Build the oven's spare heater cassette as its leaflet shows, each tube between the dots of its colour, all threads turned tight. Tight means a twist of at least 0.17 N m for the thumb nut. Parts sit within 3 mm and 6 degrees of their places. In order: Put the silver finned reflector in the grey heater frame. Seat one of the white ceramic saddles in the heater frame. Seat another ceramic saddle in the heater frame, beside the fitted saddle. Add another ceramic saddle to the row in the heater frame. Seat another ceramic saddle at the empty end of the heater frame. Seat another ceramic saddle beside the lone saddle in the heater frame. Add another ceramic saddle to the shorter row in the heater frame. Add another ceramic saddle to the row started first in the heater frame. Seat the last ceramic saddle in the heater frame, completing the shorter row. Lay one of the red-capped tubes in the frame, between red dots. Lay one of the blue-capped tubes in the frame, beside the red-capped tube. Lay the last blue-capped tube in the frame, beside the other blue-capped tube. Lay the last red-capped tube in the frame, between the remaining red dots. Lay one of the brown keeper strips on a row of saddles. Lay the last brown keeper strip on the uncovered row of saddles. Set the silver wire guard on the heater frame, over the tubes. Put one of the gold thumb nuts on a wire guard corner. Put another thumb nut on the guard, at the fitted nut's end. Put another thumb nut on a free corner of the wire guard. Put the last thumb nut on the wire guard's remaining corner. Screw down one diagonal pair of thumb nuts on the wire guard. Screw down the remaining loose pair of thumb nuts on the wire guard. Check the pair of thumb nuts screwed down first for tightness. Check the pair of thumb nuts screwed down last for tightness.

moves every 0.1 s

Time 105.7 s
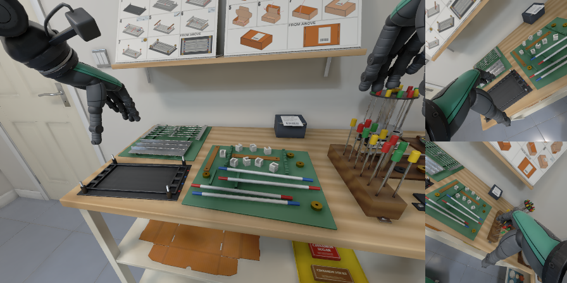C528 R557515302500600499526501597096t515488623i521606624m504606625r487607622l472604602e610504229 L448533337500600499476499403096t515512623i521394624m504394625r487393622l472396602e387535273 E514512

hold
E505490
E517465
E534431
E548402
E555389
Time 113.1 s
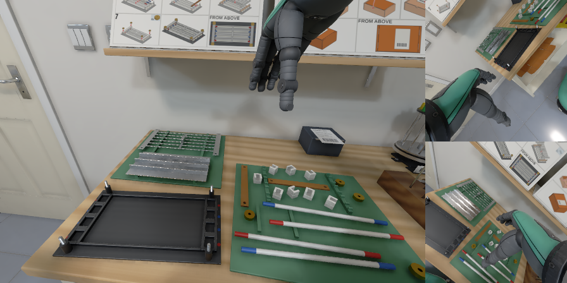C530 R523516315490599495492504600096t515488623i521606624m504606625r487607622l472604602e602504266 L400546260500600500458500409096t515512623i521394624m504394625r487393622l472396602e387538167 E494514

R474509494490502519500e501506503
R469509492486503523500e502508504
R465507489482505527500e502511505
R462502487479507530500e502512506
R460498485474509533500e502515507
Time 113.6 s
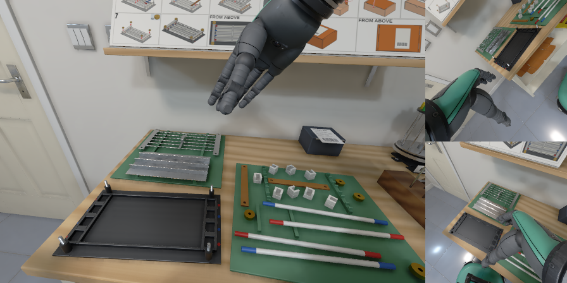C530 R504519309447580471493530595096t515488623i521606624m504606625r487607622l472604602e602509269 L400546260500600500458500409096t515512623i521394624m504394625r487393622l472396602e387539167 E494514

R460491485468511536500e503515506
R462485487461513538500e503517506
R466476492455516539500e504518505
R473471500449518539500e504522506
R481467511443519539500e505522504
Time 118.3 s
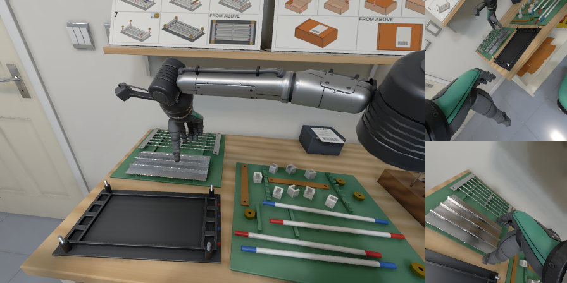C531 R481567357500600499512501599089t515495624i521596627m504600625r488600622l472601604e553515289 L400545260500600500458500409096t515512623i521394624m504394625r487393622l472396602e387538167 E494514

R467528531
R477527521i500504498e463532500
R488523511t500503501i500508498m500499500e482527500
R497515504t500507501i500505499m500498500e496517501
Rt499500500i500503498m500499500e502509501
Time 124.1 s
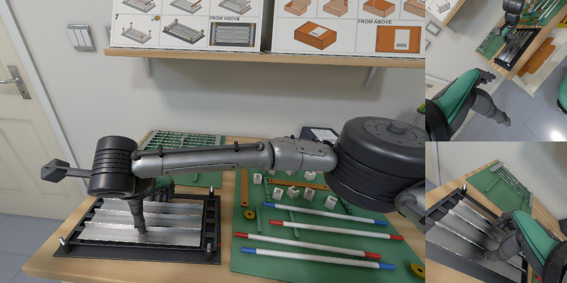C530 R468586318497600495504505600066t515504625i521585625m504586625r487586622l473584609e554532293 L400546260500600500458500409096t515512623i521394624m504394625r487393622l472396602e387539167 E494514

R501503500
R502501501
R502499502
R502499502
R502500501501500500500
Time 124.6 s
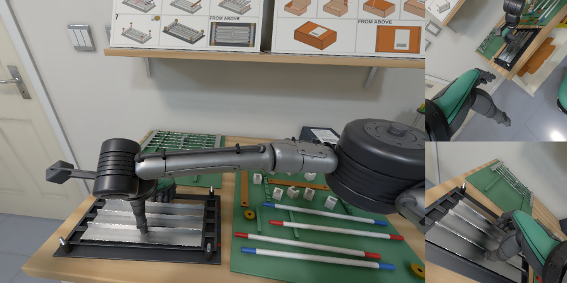C530 R468587319497600495504505600066t515504625i521585625m504586625r487586622l473584609e554533293 L400546260500600500458500409096t515512623i521394624m504394625r487393622l472396602e387539167 E494514

R501501500502500499500
R500502499503500499500
R500502499503500499500
R499503499502500499500
R499504499502500499500t500522499i500488499m500494499r500497500l500499500
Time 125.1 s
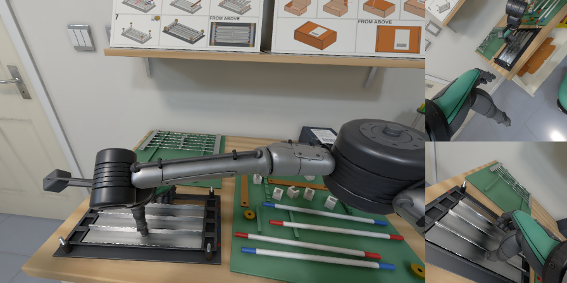C530 R468589318499600499504501600066t515504625i521585625m504585625r487586622l473584609e553533293 L400546260500600500458500409096t515512623i521394624m504394625r487393622l472396602e387539167 E494514

Rt500507500i500496500m500498500r500499500
R500500499t500499500i500501500m500501500r500501500l500501500
Rt500499500i500501500m500501500r500501500l500503500
Rt500499500i500502500m500502500r500502500l500502500
Rt500498500i500502500m500503500r500503500l501500500
Rt500497500i500504500m500504500r500504500l501501500
Ri500503500
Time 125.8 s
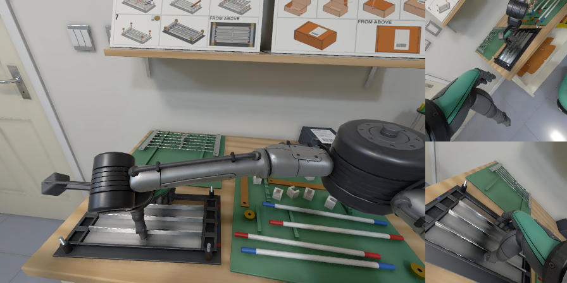C530 R468589318499600500504500600074t515500624i521588625m504589625r487589622l473586609e553533293 L400546260500600500458500409096t515512623i521394624m504394625r487393622l472396602e387539167 E494514

Rt500499500i500505500m500504500r500505500l499509498
Rt500502500
hold
hold
R500493500
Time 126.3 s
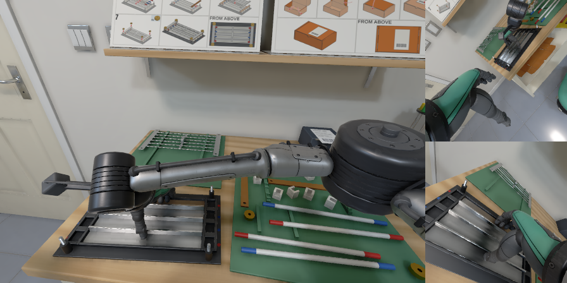C530 R468589318499600500504500600078t515500624i521593625m504593625r487594622l472595607e553533293 L400546260500600500458500409096t515512623i521394624m504394625r487393622l472396602e387539167 E494514

R500486500
R500477500e500487499
R501474499e500484498
R501476499500500499500
R500482500
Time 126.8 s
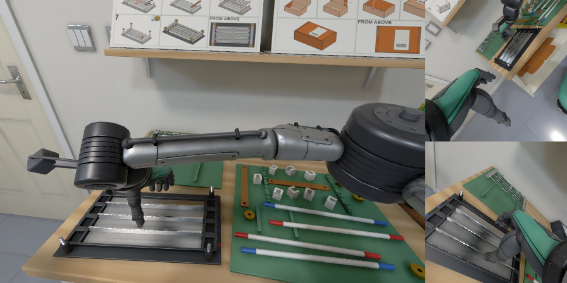C530 R468578318500600500504500600078t515501624i521593625m504593625r487594622l472595607e553527293 L400546260500600500458500409096t515512623i521394624m504394625r487393622l472396602e387539167 E494514

R500491500
hold
hold
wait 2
Rt500498500i500502500m500501500r501499500
Rt500495500i501506500m501504500r500483497l501493502
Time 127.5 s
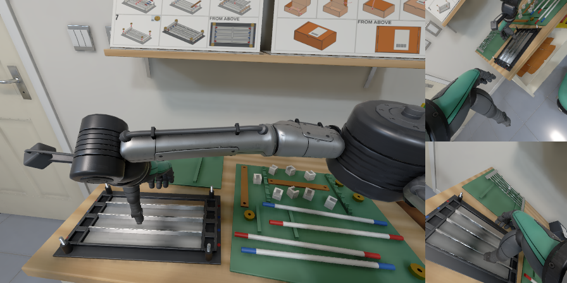C530 R468576318500600500504500600079t515500624i521594625m504593625r487593622l472595607e553527292 L400546260500600500458500409096t515512623i521394624m504394625r487393622l472396602e387539167 E494514

Rt500490499i502509500m502509500r501455480l504468500
Rt500490499i502509499m502511500r502451460l507446480
Rt500492499i502507499m502509500r503466450l506453457
Rr502487467l503476456
hold
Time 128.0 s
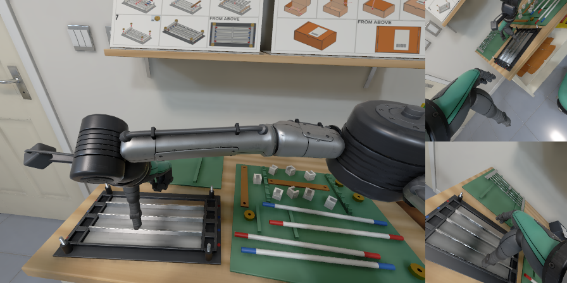C530 R468576318500600500504500600096t515488623i524606624m506606626r490540571l479538567e553527293 L400546260500600500458500409096t515512623i521394624m504394625r487393622l472396602e387539167 E494514

Rm500501500r500500498
Rr500500498l501500498
Rr500500498l501500498
Rr500500498
Rr500500498l500500498
Rr500500498
Rr500500498l500500499
Rl500501499
R505499501500501500500t500510501i500492501m500495499
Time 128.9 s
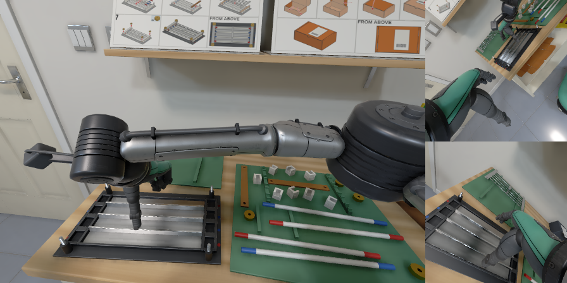C530 R468576318500600500504500600096t515488623i524606624m506606626r490540567l479539560e553527292 L400546260500600500458500409096t515512623i521394624m504394625r487393622l472396602e387539167 E494514

R514499503500502500500t500515501i500486501m500490499
R527500506500504500500t500516501i500486501m500488500
R540500510500506500500t500513500i500488500m500487500
R548500512500508500500t500513500i500488500m500487500e541500497
R551499512500508500500t500514500i500488500m500488500e543499494
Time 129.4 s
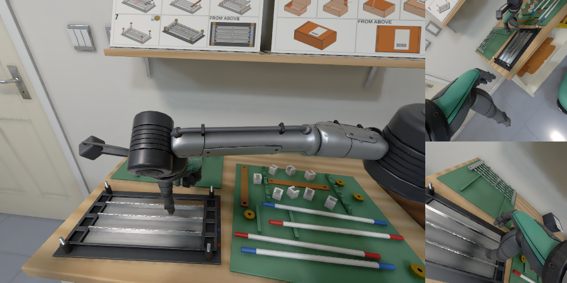C530 R486576322499600501514500599061t515510624i524585625m506587625r490540567l479539560e566527292 L400546260500600500458500409096t515512623i521394624m504394625r487393622l472396602e387538167 E494514

R552499512500508500500t500514500i500488500m500488500e544499491
R552500512500508500500t500511500i500488500m500488500e541502489
R552500512500508500500t500509500i500489500m500488500e539503487
R551500513500508499500t500501500i500495500m500490500e538503485
R551500513500508499500t500502500i500496500m500496500e536503483
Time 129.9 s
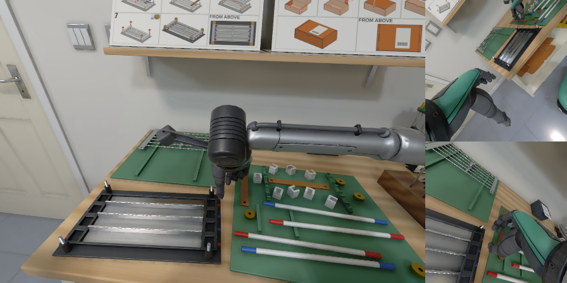C530 R513576328500600501527499596032t515523624i524570626m506570625r490540567l479539560e588528285 L400546260500600500458500409096t515512623i521394624m504394625r487393622l472396602e387538167 E494514

R551499512500509500500t500500499m499500500e534503481
R552500512500509500500t500507499i499495499m500498499r500501498l500500499e534503479
R552500512500508500500t500499500i500499500m500500501r500500499e530502478
R551500512499508499500t500504499i500497499m500497499r500500499
R550500512500508499500t500499501i500502501m500500501r500500501
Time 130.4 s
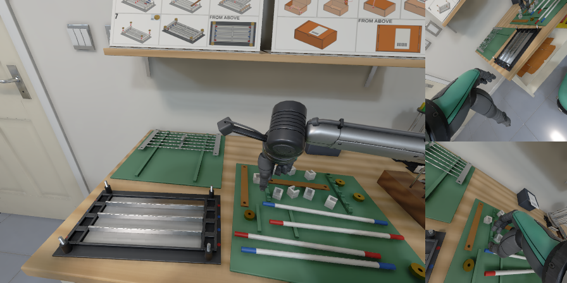C530 R540576334500600500542500591026t515526624i524566625m506569625r490540565l478539559e605529274 L400546260500600500458500409096t515512623i521394624m504394625r487393622l472396602e387539167 E494514

R542505510500508500500t500502500i499500500m500499500
R526511506500507500500t500505499i500498499m500498499r500500498l501500499
R511513503500506500500t500499500i500501500m500499500r500500501l500500501
R502509501r500500501
Rm500501501r500500501l500500501
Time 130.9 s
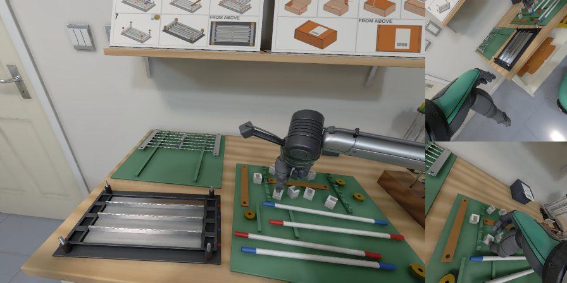C530 R550581336499600501550500587026t515527624i523568625m506568625r490540566l478539560e610533269 L400546260500600500458500409096t515512623i521394624m504394625r487393622l472396602e387538167 E494514

R500499500
hold
hold
R500500500
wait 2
R499505500500502499500
R499510500
R499514500
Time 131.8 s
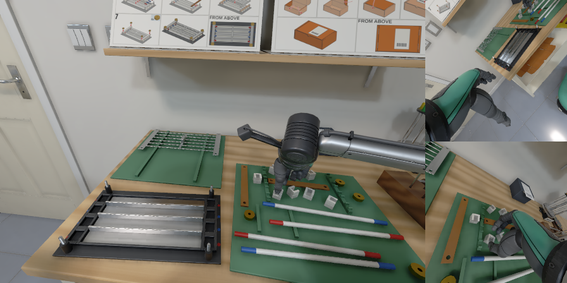C530 R549583337500600501551499586028t515526624i523568625m506568625r490540566l479539560e610533270 L400546260500600500458500409096t515512623i521394624m504394625r487393622l472396602e387538167 E494514

R499514499500501500500t500502500i500497500m500497500
R500509499t500504500i500495500m500495500
Rt500504500i500495500m500495500
Rt500504500i500495500m500495500
Rt500503500i500496500
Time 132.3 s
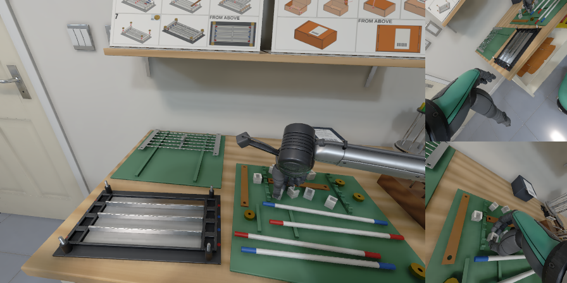C530 R549587336500600501552499585019t515529624i523563626m506563625r490540566l479539560e609535271 L400546260500600500458500409096t515512623i521394624m504394625r487393622l472396602e387538167 E494514

Rt500503500
Rt500501500
Rt500503499i500497499m500498499r500500498l500500498
R500498500r500500497
R500490500t500505499i500496499m500497499l501500497
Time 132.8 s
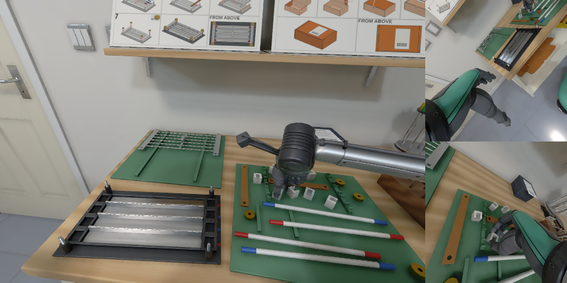C530 R549586336500600501552499585015t515530624i524561626m506561625r490540565l478539558e609535271 L400546260500600500458500409096t515512623i521394624m504394625r487393622l472396602e387538167 E494514

R498480500500501500500t501506499m500497499r500500497e498490501
R489473498500506499500r500500497l501501498e488485510
R477472496499514497500t501506498l500500498
R462482494498522495500t501506498i499496499m500497499r500501497l500500498e450482536
R452492493498528494500t501507498l500500498e433474538
